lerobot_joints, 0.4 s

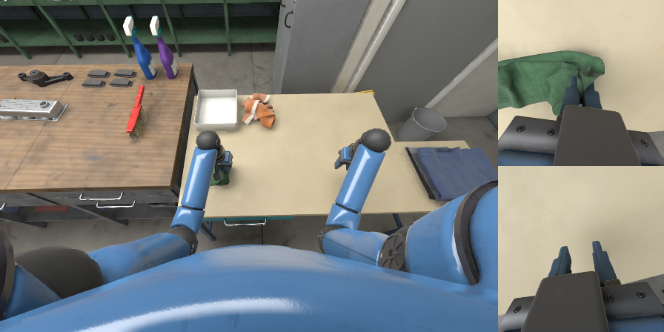R joints 29 8 111 3 -110 -16, 454 -406 901, 17 -3 -99, -19 -98 0, 35. L joints -15 11 98 8 -104 10, 494 72 849, 5 -15 -99, -14 -98 14, 10. Torso joints 688. Base. Camera 96 -4 1596, 48 -3 -88, -6 -100 0
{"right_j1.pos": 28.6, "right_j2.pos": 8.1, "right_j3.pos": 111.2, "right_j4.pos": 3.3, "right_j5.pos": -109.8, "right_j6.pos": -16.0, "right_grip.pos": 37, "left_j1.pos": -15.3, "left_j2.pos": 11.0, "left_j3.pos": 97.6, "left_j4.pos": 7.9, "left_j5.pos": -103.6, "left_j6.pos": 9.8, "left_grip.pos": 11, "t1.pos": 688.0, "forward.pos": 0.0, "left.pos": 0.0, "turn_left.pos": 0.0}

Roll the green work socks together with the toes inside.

{"right_j1.pos": 28.5, "right_j2.pos": 8.1, "right_j3.pos": 111.2, "right_j4.pos": 3.3, "right_j5.pos": -109.8, "right_j6.pos": -16.0, "right_grip.pos": 37, "left_j1.pos": -7.8, "left_j2.pos": 8.9, "left_j3.pos": 99.4, "left_j4.pos": 19.5, "left_j5.pos": -101.6, "left_j6.pos": 8.5, "left_grip.pos": 6, "t1.pos": 688.0, "forward.pos": 0.1, "left.pos": 0.0, "turn_left.pos": 0.0}
